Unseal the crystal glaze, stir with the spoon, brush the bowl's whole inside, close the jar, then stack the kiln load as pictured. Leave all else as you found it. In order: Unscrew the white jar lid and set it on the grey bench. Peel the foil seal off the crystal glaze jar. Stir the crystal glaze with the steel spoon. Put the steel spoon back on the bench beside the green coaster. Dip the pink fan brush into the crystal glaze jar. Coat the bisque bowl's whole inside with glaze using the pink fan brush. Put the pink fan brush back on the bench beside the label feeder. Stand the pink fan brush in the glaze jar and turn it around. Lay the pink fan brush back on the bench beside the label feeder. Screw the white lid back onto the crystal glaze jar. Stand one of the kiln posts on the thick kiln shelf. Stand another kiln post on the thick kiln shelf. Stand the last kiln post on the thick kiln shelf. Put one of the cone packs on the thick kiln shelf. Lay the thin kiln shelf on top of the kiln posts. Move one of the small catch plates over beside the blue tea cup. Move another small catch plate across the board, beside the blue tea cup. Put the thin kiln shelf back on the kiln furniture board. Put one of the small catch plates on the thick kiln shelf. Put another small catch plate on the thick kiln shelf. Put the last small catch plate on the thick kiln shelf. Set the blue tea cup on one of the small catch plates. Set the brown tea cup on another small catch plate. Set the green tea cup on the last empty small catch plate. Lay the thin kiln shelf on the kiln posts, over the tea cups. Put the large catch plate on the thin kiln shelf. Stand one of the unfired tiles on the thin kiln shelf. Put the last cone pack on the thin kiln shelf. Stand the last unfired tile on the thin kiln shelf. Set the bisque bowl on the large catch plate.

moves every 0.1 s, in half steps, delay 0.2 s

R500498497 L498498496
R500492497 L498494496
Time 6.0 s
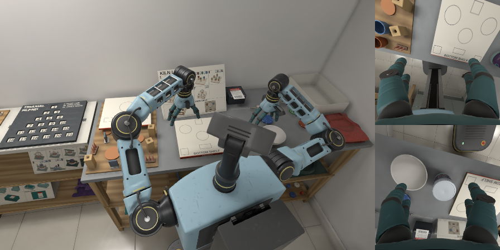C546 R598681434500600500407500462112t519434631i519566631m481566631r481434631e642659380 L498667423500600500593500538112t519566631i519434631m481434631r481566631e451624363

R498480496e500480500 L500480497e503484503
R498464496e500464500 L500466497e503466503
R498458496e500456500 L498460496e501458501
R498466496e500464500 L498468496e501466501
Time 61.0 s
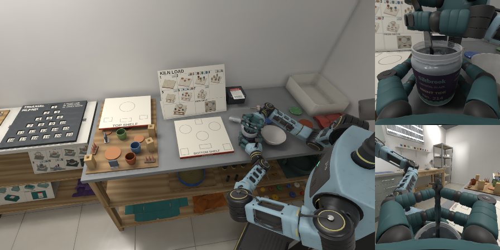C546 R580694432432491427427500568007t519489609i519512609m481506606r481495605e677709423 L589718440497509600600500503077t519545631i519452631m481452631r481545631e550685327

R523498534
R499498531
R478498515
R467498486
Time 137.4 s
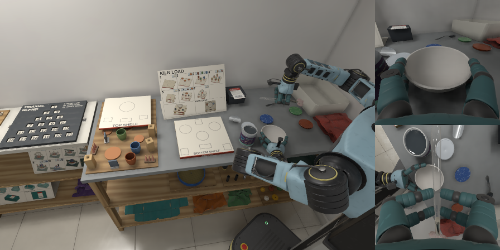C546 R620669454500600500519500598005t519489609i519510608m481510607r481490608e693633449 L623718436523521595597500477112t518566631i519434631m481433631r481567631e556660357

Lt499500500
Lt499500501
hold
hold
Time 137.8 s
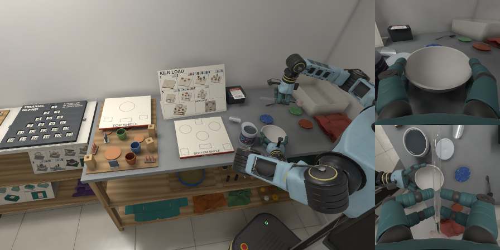C546 R620669454500600500519500598004t519489609i519510608m481510608r481490608e693633449 L623718436523521595597500477112t519566630i519434631m481433631r481567631e556660357

hold
hold
hold
Lt498499500
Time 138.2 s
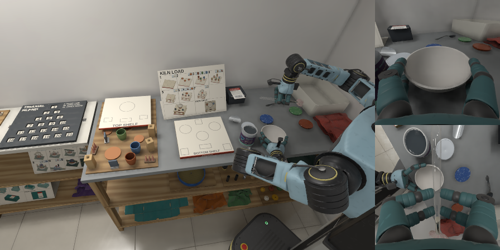C546 R619669454500600500519500598004t519489609i519510608m481510608r481490608e693633449 L623718436523521595597500477112t519566631i519434631m481433631r481567631e556660357

Li500501501
hold
hold
Li500502501
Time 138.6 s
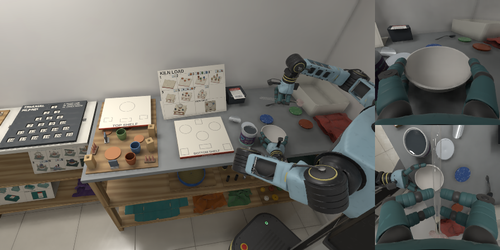C546 R620669454499600500519500598004t519489609i519510608m481510608r481490608e693633449 L623718436523521595597500477112t519566631i519434631m481433631r481567631e556660357

hold
hold
hold
hold
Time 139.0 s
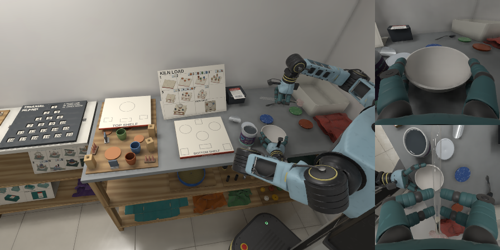C546 R620669454500600500519500598004t519489609i519510608m481510608r481490608e693633449 L623718436523521595597500477112t518566631i519434631m481433631r481567631e556660357

hold
hold
hold
hold
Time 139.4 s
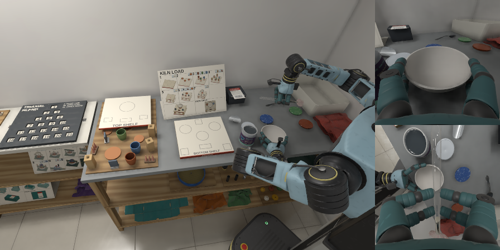C546 R620669454499600500519500598004t519489609i519510608m481510608r481490608e693633449 L623718436523521595597500477112t518566631i519434631m481433631r481567631e556660357

hold
hold
Rt500506495i500492494m500492494r500509493
hold
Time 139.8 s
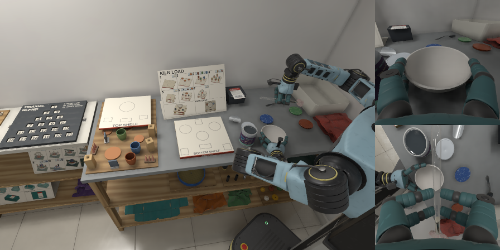C546 R620669454499600500519500598004t519489609i519510608m481510608r481490608e693633449 L623718436523521595597500477112t518566631i519434631m481433631r481567631e556660357

hold
hold
hold
hold
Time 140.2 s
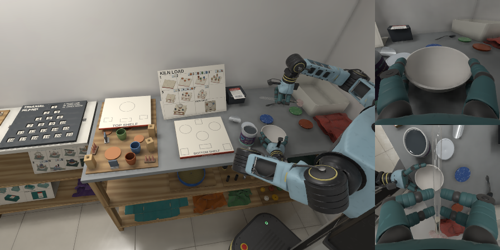C546 R620669454499600500519500598004t519490608i519510608m481510608r481490608e693633449 L623718436523521595597500477112t518566631i519434631m481433631r481567631e556660357

hold
hold
hold
Lt499500501
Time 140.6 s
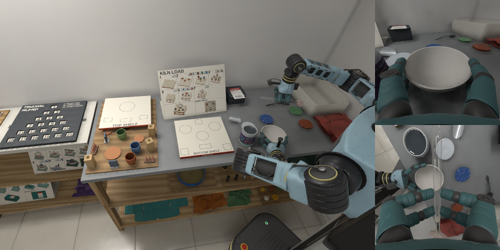C546 R620669454499600500519500598004t519490608i519510608m481510608r481490608e693633449 L623718436523521595597500477112t518566631i519434631m481433631r481567631e556660357

hold
hold
hold
Lt499500500
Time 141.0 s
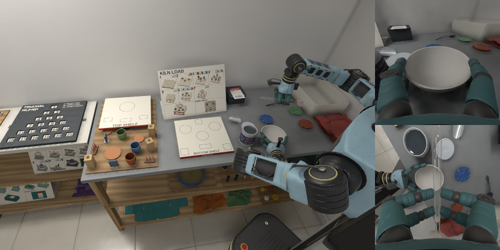C546 R619669454500600500519500598004t519490608i519510608m481510608r481490608e693633449 L623718436523521595597500477112t519566632i519434631m481433631r481567631e556660357

hold
Lt499499499
hold
hold
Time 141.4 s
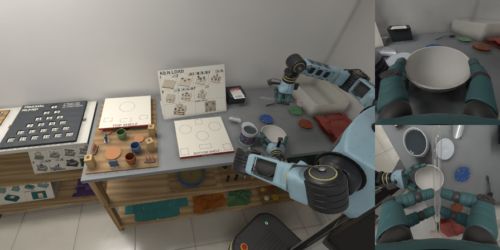C546 R620669454500600500519500598004t519490608i519510608m481510608r481490608e693633449 L623718436523521595597500477112t519566632i519434631m481433631r481567631e556660357

hold
hold
hold
hold
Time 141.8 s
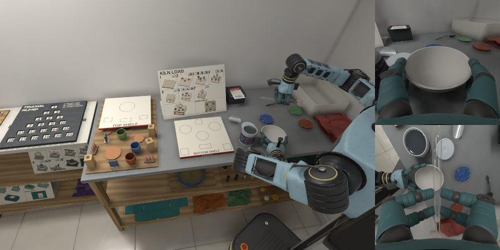C546 R620669454499600500519500598004t519490608i519510608m481510608r481490608e693633449 L623718436523521595597500477112t519566631i519434631m481433631r481567631e556660357

hold
Li500502500
hold
hold
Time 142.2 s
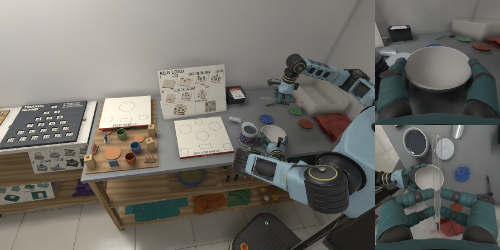C546 R620669454499600500519500598004t519490608i519510608m481510608r481490608e693633449 L623718436523521595597500477112t519566631i519434631m481433631r481567631e556660357

hold
R491494495486522504500 Lt499500501i500502501
R485490492472544504500
R481490491462558504500
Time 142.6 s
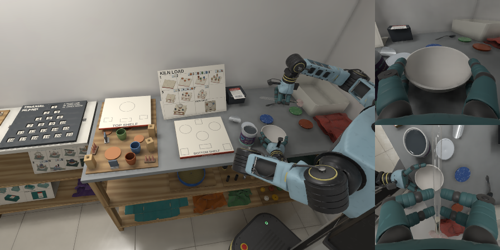C546 R619669454499600499519501598004t519490608i519510608m481510608r481490608e693634449 L623718436523521595597500477112t519566631i519434631m481433631r481567631e556660357

R480490493459560501500
R480490493459562498500
R481490491459562495500
R481490491459560492500
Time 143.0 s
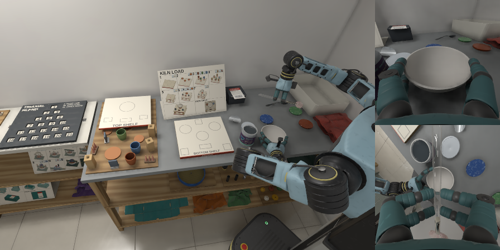C546 R616667452494597477552523583004t519490608i519510608m481510608r481490608e691635449 L623718436523521595597500477112t519566631i519434631m481433631r481567631e556660357

R481492491457558488500 Lt499499500
R483492492458558484500
R483492492457558483500
R483494492456556480500
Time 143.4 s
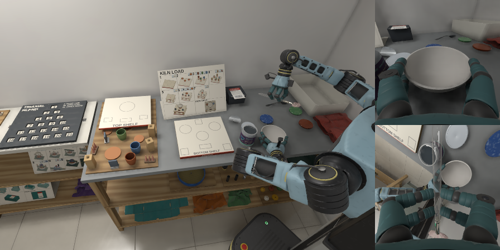C546 R612666451486589456579537549004t519490608i519510608m481510608r481490608e689637449 L623718436523521595597500477112t519566631i519434631m481433631r481567631e556660357

R484494491456554477500t500505497i500492495r500510492
R484496491456552474500
R484496491455552473500 Lt499500500
R484496491456550471500
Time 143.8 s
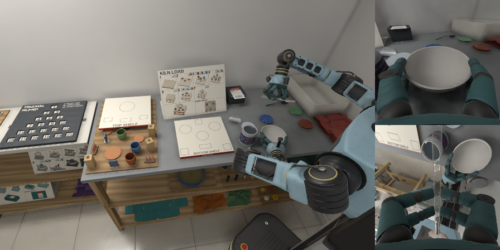C546 R609664449479576439594533508004t519490608i519510608m481510608r481490608e687639449 L623718436523521595597500477112t519566631i519434631m481433631r481567631e556660357

R484498491454548470500
R484498491454546467500
R484498491453546466500 Li500501502
R484500491451544464500
